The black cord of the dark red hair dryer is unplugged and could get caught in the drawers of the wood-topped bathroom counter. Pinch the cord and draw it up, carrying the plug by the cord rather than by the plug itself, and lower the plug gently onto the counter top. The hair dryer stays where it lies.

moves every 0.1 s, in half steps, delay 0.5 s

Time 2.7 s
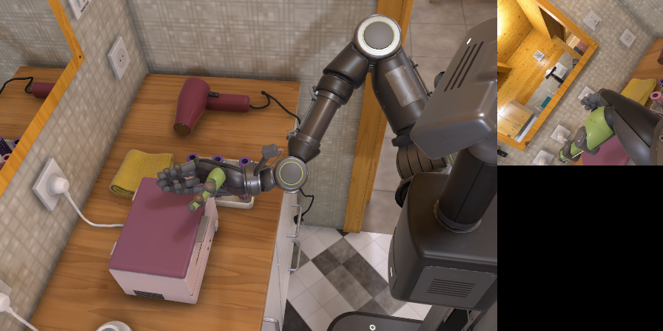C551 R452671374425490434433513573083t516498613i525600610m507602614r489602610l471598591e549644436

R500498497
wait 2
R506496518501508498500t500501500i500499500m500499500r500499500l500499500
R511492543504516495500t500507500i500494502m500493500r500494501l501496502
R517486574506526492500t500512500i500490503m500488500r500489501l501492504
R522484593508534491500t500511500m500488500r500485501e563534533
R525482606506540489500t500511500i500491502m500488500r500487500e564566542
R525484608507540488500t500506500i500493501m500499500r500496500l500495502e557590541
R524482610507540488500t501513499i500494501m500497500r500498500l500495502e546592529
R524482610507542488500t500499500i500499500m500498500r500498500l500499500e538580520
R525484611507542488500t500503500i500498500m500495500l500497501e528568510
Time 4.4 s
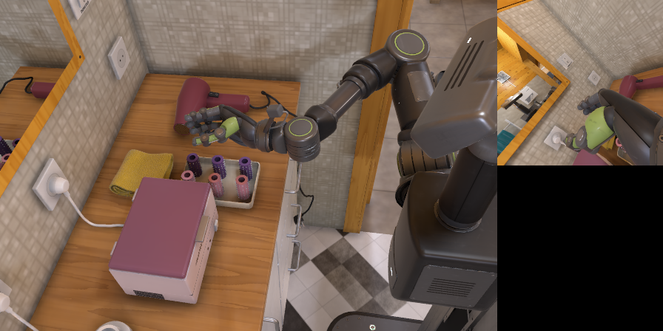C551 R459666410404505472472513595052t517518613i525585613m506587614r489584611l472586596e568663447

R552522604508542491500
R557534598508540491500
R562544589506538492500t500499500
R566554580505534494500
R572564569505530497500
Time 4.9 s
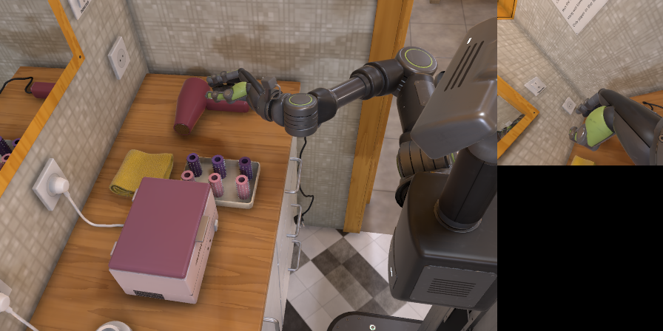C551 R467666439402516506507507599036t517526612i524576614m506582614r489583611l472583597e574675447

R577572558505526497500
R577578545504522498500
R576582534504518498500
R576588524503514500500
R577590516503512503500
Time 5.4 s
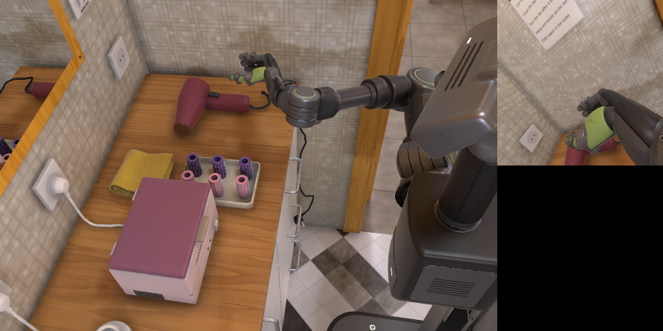C551 R482675463410522537538500592048t516518614i525582614m506582614r489583611l472583597e583688444

R576594508e570488449
R576596502500506503500e562456468
R575596497500504503500e547434487
R573596495500504503500e528434500
R572598491500502503500e514442509
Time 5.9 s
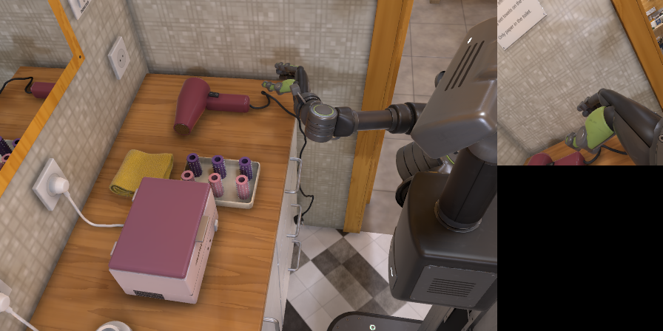C551 R501695475418522553554496584048t516518613i525582614m506582614r489583611l472583597e600700433

R572596491501502506500e501462511
R572596491
R573596490501502506500
R574598491
R573596490500500503500
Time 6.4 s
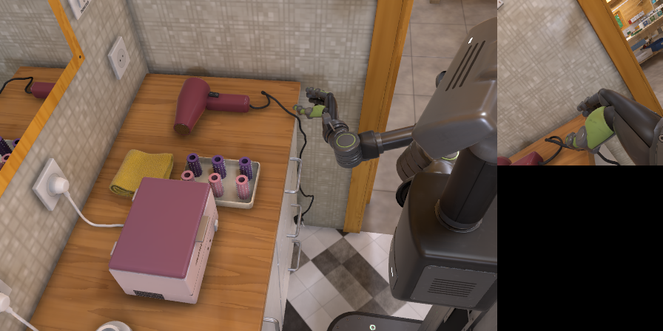C551 R520719476420519557558497582048t516518613i525582614m506582614r489583611l472583597e614690425

R570594490500500503500e499534489
R564586491499502504500e501540483
R553570492e499536486
R538548495e491522498
R518526497500500500500e492510504
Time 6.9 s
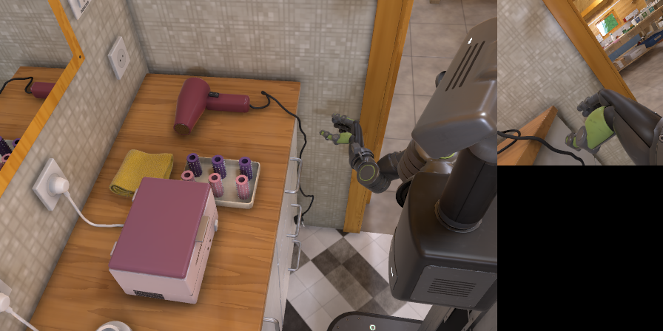C551 R539743474420515558559498581048t516518613i525582614m506582614r489583611l472583597e614687426

hold
hold
R498498499
hold
hold
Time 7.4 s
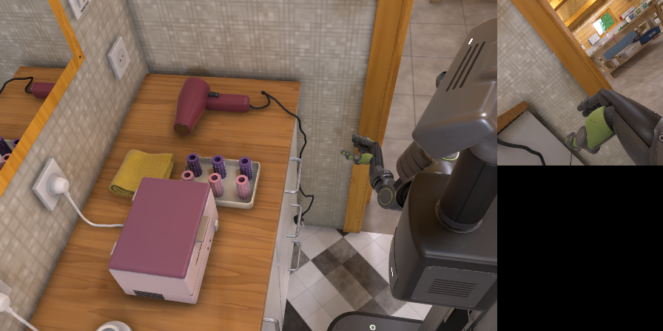C551 R554762472420513559559500581048t516518613i525582614m506582614r489583611l472583597e613695424

hold
hold
R498498499
hold
hold
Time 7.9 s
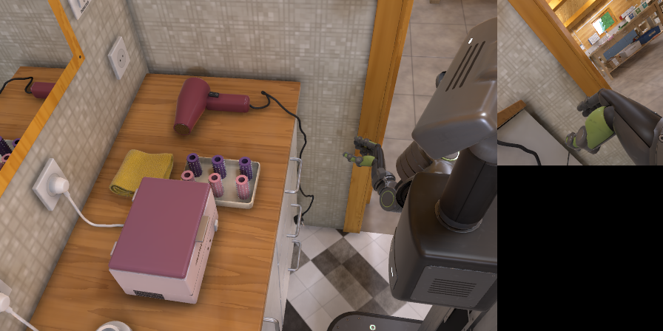C551 R554764472420512559559500581048t516518613i525582614m506582614r489583611l472583597e612695424

hold
R498506499e500506500
R498514499e500516500
R498524499e500526500
R498532499e500534500
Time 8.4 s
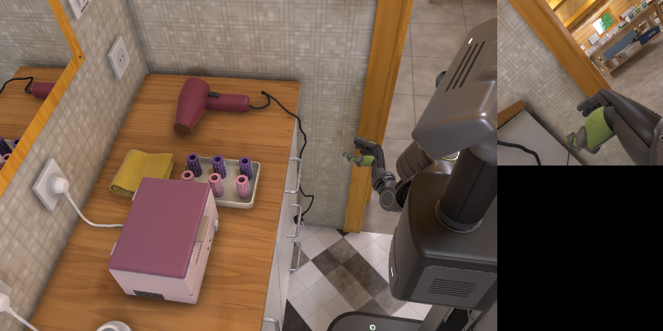C551 R554763472420513559559500581048t516518613i525582614m506582614r489583611l472583597e612695424

R498540499e499542502
R498548499e499548502
R498556499e497556500
R497556500e498556499
R498552499e498552499
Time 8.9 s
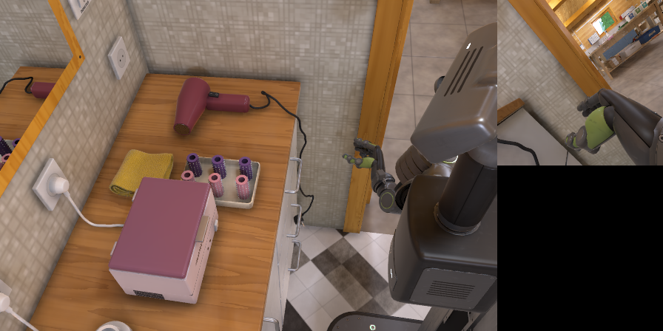C551 R554766472420513559559500581048t516518613i525582614m506582614r489583611l472583597e612698424

R498546499e500546500
R498544499e500546500
R498544499e500546500
R498546499e500546500
R498546499e500548500
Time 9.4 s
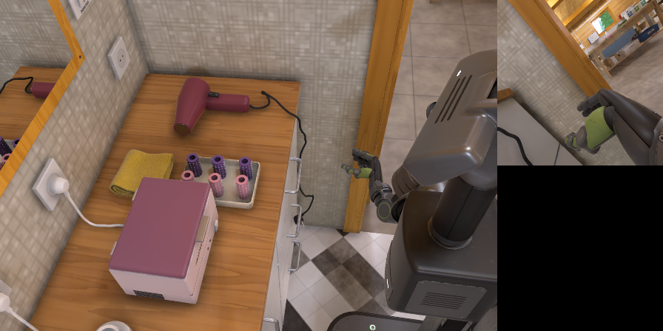C551 R554779472420512559559500581048t516518613i525582614m506582614r489583611l472583597e612711424

R498548499e500548500
R500546500e500546500
R500544500e500544500
R498540499e500542500
R498540499e500542500
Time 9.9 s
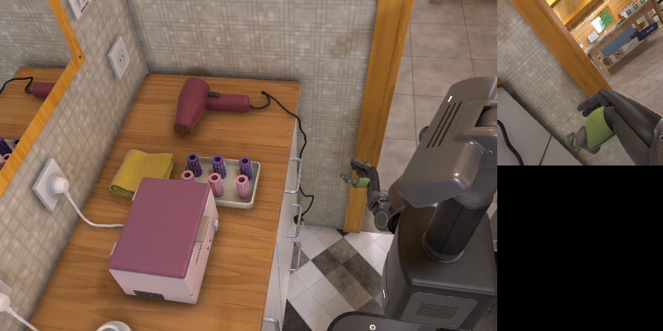C551 R554791472420512559559500581048t516518613i525582614m506582614r489583611l472583597e612722424

R498540499e500542500
R498540499e500542500
R498540499e500540500
R498540499e500540500
R500540500e500540500
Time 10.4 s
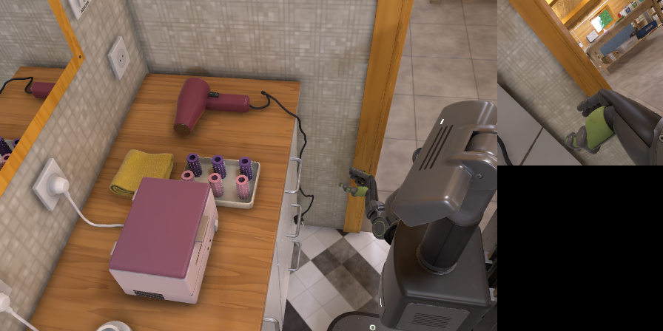C551 R554802472420512559559500581048t516518613i525582614m506582614r489583611l472583597e612734424

R500538500e502538501
R498540499e502540501
R498544499e499546502
R498544499e500546500
R500544500e500546500
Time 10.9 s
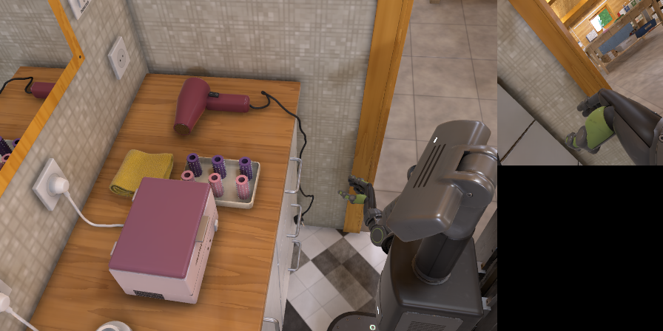C551 R554812472420512559559500581048t516518613i525582614m506582614r489583611l472583597e612744424

R498544499e500546500
R498546499e500546500
R498544499e500546500
R500542500e500544500
R500538500e502540501
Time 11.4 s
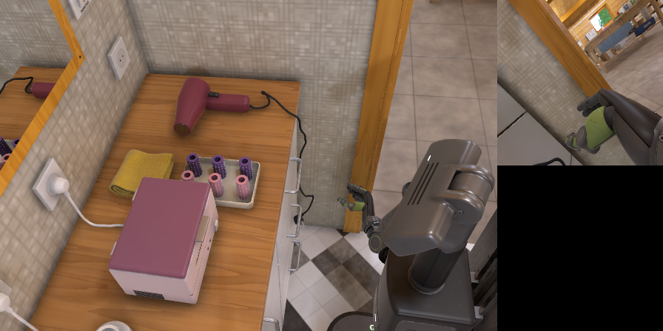C551 R554823472420512559559500581048t516518613i525582614m506582614r489583611l472583597e612755424

R498530499e503534503
R498522499e503524503
R500512497
hold
hold
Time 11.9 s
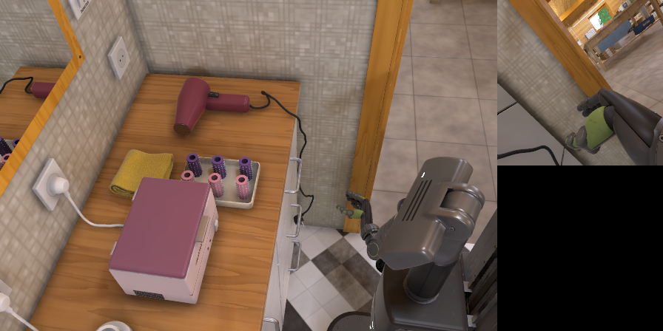C551 R554834472420512559559500581048t516518613i525582614m506582614r489583611l472583597e612766424

hold
hold
R484504500
R467510502
R445516504
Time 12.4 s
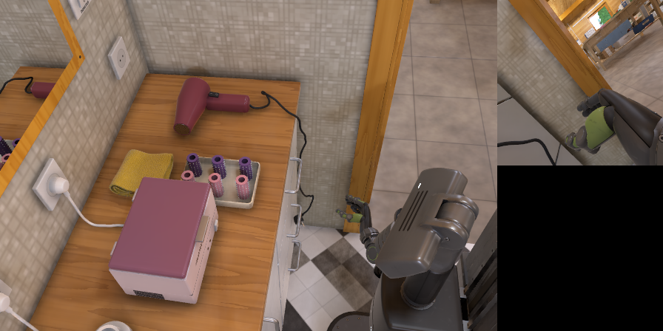C551 R554839472420513559559500581048t516518613i525582614m506582614r489583611l472583597e612771424

R431518506
R427518510
R432516517498500499500
R448512519
R463508517
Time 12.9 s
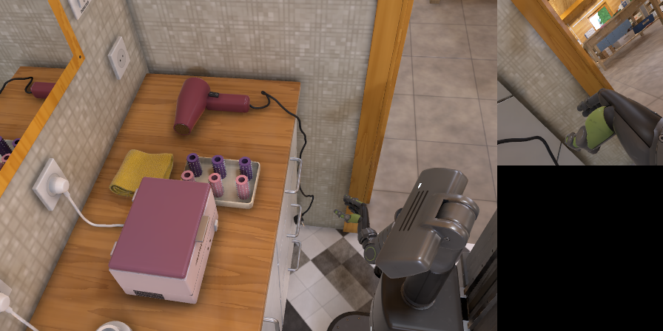C551 R552840472420512559559500581048t516518613i525582614m506582614r489583611l472583597e611773424

R482504509
hold
hold
hold
R484500510t500503500i500497500m500497500r500497500l500497501
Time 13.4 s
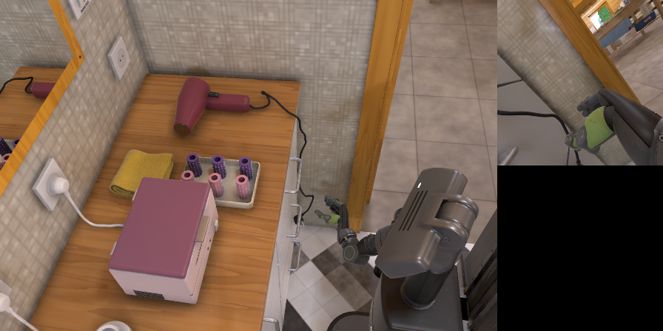C551 R536844475420512559559500580048t516518613i525582614m506582614r489583611l472583597e604783425

R469502522t500506500i500495500m500495500r500495500l500495501
R463504526m500495500r500495500
R467506525t500505500i500499500m500495500r500495500l500496501e480522496
R479504514t500504500m500495500r500495500l500499500
R491500505t500504500m500495500r500495500l500499500
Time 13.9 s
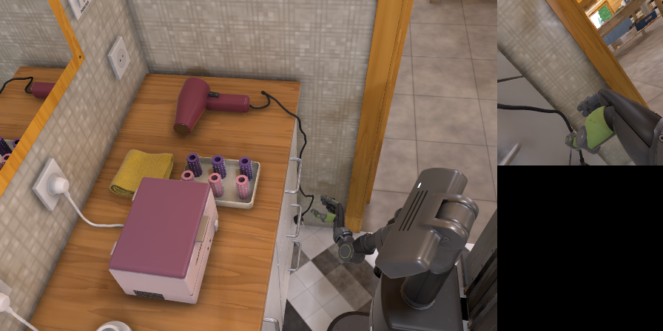C551 R533845477420513559559500581048t516518613i525582614m506582614r489583611l472583597e602784425

Rt500504500i500504500m500495500r500495500l501495501
Rt500505500m500495500r500495500l500494501
Rt500505500m500495500r500495500l500494501
Rt500505500m500494500r500495500
Rt500505500m500494500r500495500l500496500
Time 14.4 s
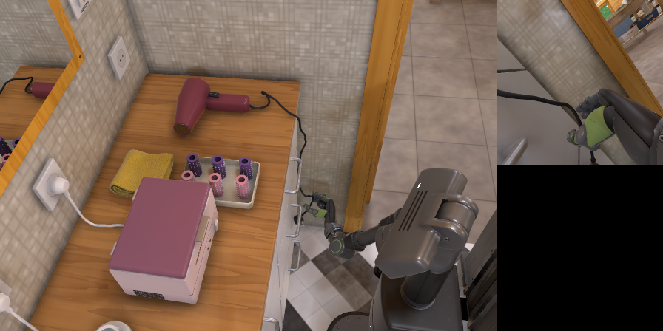C551 R526846482420513559559500581036t516525614i525578614m506575614r489576611l472578599e598788425

Rt500505500m500494500r500495500l500497500
Rt500505500m500494500r500495500l500497500
Rt500505500m500494500r500495500l500497500
Rt500506500m500494500r500495500l500497500
Rt500506500m500494500r500494500
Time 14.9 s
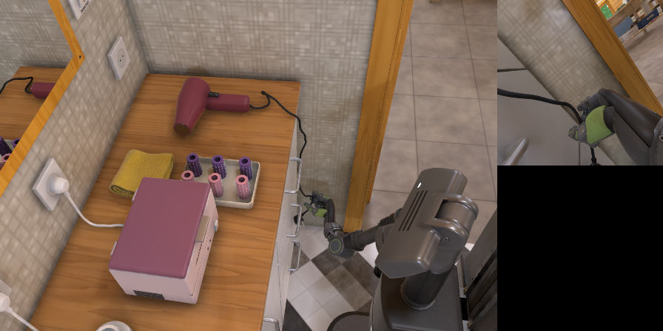C551 R526846482420513559559500581028t516531614i525582614m506568615r489568611l472569599e598788425

Rt500506500m500494500r500494500l500498500
Rt500505499m500493499r500494500l500497500
Rt500507498r500494499l500496500
Rt500507498r500495499l500496500
Rt501503499m500498499r500498500
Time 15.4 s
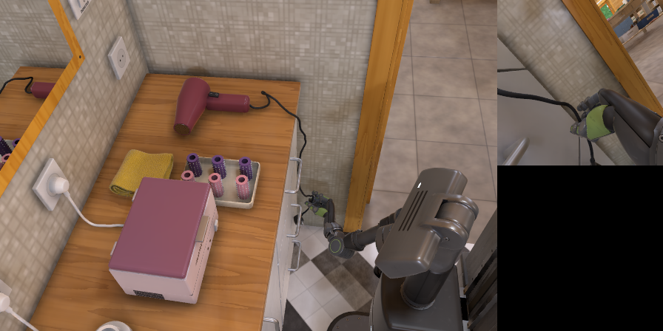C551 R526846482420513559559500581016t516538614i525582614m506559615r489561611l472565599e598788425

Rt503521491i500490500m499493496r500509500l500503500
Rt507539477i499479499m498487494
Rt511548462i499472496m498483491
Rt511544464i499478495m497482490r500503500l500501500
Ri499484495m497480489r500498500l500497500
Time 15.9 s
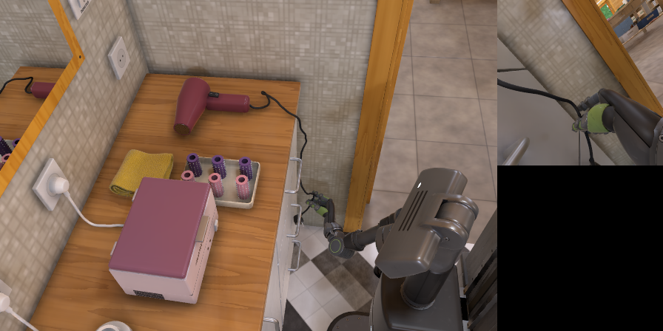C551 R526846482420513559559500581009t515543614i525582614m507553615r489553611l472560599e598788425

hold
hold
hold
hold
hold
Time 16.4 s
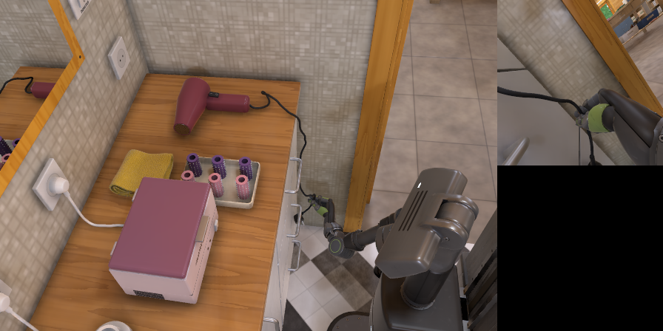C551 R526846482420513559559500581000t514554609i524563613m506557616r489561611l472563599e598788425

hold
hold
hold
hold
hold
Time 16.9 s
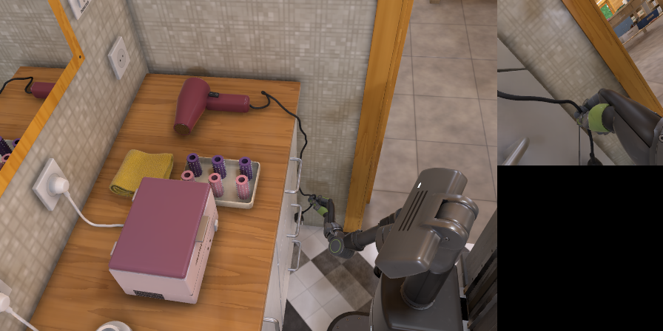C551 R526846482420513559559500581000t514555609i524562612m507558617r489559611l472560599e598788425

hold
hold
hold
hold
hold
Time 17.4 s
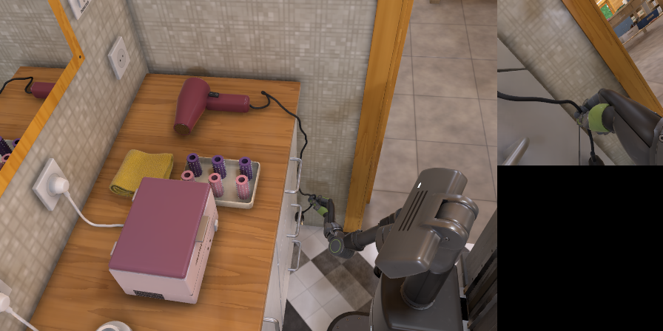C551 R526846482420513559559500581000t514555609i524562612m507558617r489559611l472560599e598788425

R513480500500504500500
R526458500500508500500
R542432503501512498500
R550416502501514498500i499489497
R557404503502514501500e554430500
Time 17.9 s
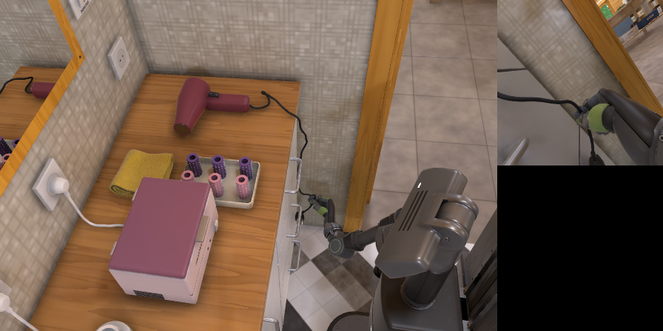C551 R526846482420513559559500581000t514555609i524562612m507558617r489559611l472560599e598788425

R557400503502516501500e560432484
R560398505502516501500e551428482
R556404504502516501500e542426483
R544424503502512501500e527436489
R529448503502510501500e514454496
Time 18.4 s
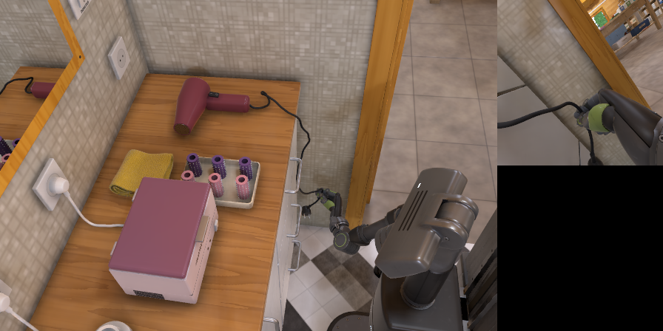C551 R534835483425514564565500576000t514555609i524562612m507558617r489559611l472560599e604778428

R514472501e504474501
hold
R500496500
R498498499503500500500
hold
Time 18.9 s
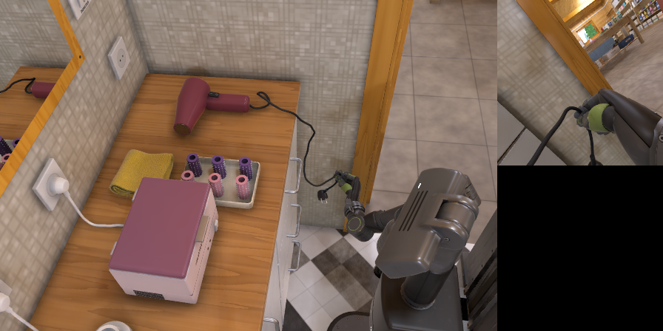C551 R547812484433514573573500568000t514555609i524562612m507558617r489559611l472560599e616760424

hold
R500498500
hold
R500496500
R498492499e500492500
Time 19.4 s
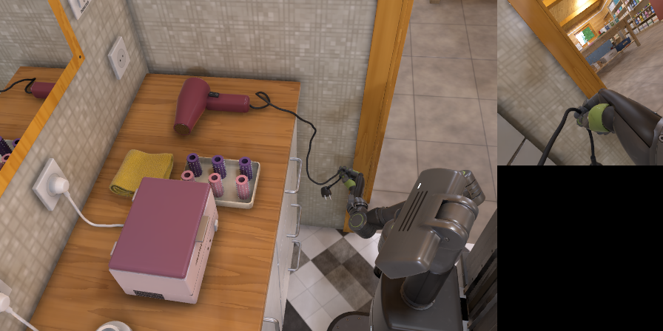C551 R550809484434513574575500566000t514555609i524562612m507558617r489559611l472560599e617757424

R498484499e500486500
R498476499e499478502
R498470499e499470502
R498462499e500462500
R500456500e500456500
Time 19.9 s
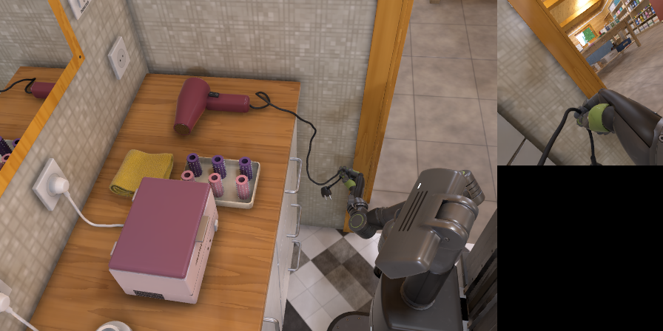C551 R550809484434513574575500566000t514555609i524562612m507558617r489559611l472560599e617757425

R498450499e500452500
R498442499e503446497
R500436497e504444495
R500438500e504444495
R498448499e500448500
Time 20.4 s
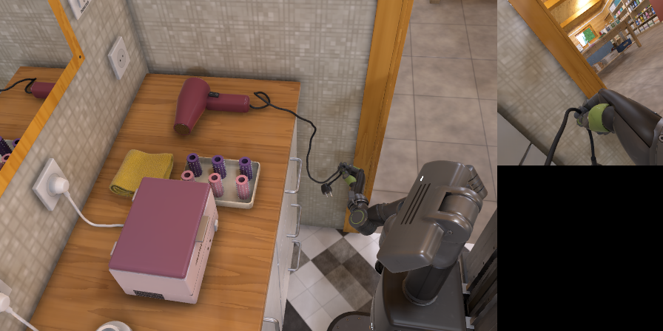C551 R549802484434513574575500566000t514555609i524562612m507558617r489559611l472560599e617751425

R498450499e499452502
R498458499e499458502
R498454499e501456498
R498450499e500452500
R498446499e500450500
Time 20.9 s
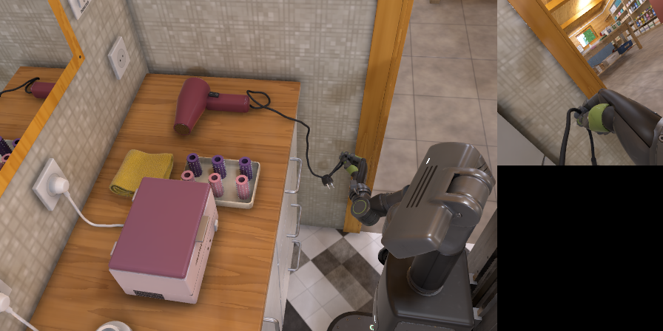C551 R550789484434513574575500566000t514555609i524562612m507558617r489559611l472560599e617738424

R498456499e499456502
R498456499e500456500
R498452499e500452500
R498446499e500448500
R498448499e500448500
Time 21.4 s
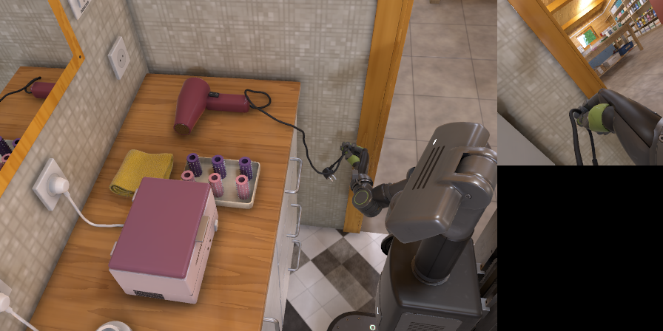C551 R550777484434513574575500566000t514555609i524562612m507558617r489559611l472560599e617726424

R498448499e500450500
R498452499e500452500
R498450499e500452500
R498450499e500450500
R498450499e500450500
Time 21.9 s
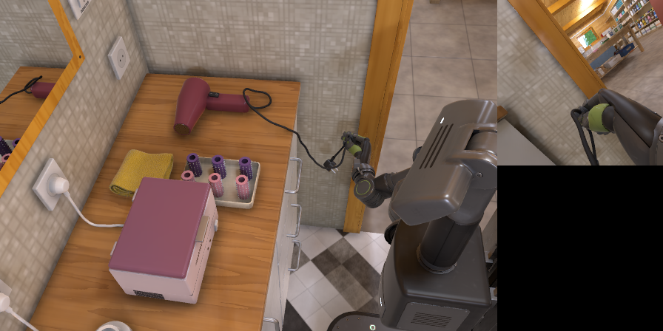C551 R550765484434513574575500566000t514555609i524562612m507558617r489559611l472560599e617714424

R500448497e500450500
R498450499e500452500
R498452499e500454500
R498450499e501454498
R498452499e500454500
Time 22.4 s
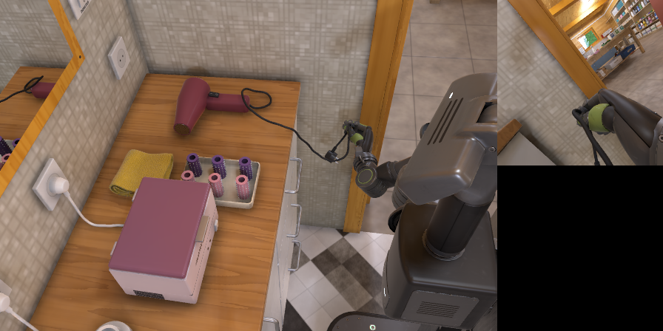C551 R550753484434513574575500566000t514555609i524562612m507558617r489558611l472560599e617702424

R498452499e500454500
R498454499e499454502
R498456499e499456502
R497456497e500456500
R497452497e500454500
